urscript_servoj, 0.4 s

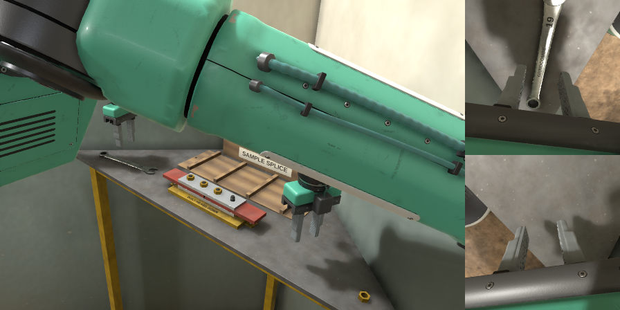R joints 55 56 -83 108 -115 75 -9, 495 -288 926, 0 0 -100, 90 -44 -1, 36. L joints 68 60 -98 105 -109 68 -29, 507 343 933, 0 0 -100, -98 -20 0, 40. Torso joints 813. Base. Camera -83 -532 1403, 71 55 -45, 63 -78 4
servoj([0.9674, 0.9697, -1.4526, 1.8845, -2.0152, 1.3147, -0.1617]) # right
rq_move(171) # right
servoj([1.1874, 1.0558, -1.7034, 1.8407, -1.8989, 1.1799, -0.5009]) # left
rq_move(161) # left
set_torso([0.813])
set_base([0.000, 0.000, 0.0000])

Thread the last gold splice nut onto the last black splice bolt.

servoj([0.9801, 1.1351, -1.5079, 1.8329, -1.9485, 1.1893, -1.0393]) # right
set_base([0.000, 0.000, 0.0001])
